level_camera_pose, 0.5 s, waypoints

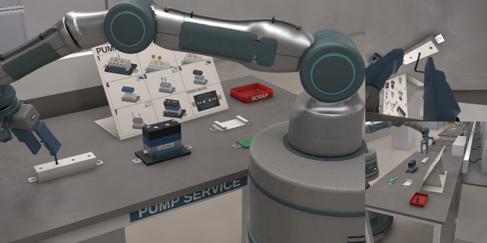R -398 582 1229, 24 89 39, -91 7 40, 49. Base. Camera 675, -1 39 92, 100 3 0
R401646557524589539409507540049 B500500500

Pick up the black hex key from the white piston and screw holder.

R409657563523590537407509536022
